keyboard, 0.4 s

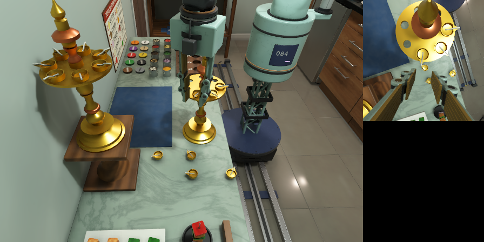R 44 440 562, 1 100 0, 90 0 -43, 43. Camera 726, 1 70 71, 100 -1 0

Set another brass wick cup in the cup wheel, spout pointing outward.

> d41 f57 s41 e2 z13
